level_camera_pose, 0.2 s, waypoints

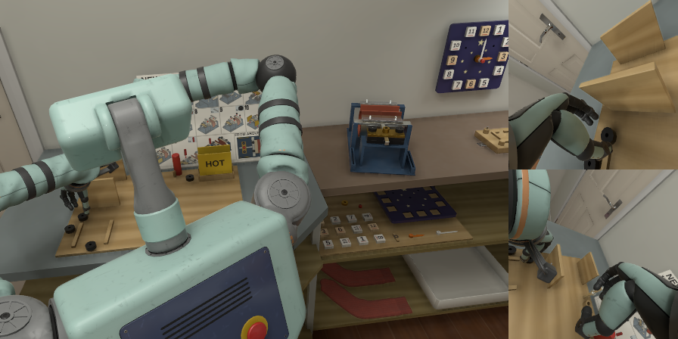R -327 514 890, 0 100 0, -73 0 68, 19, tips 13 17 90, 14 61 92, 5 36 62. L -481 642 829, 0 100 0, 83 0 -55, 39, tips 13 -14 104, 18 -65 105, 3 -65 105. Base. Camera 688, -2 54 84, 100 3 0
R418628473500600500427500568019t500500500i500500500m500500500 L380661457500600500583500445039t500500500i500500500m500500500 B500500500

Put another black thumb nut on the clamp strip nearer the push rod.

R418629473500600500427500569019t501500500i499500500m500500499 L380665457500600500583500444039i500501500 B499500500
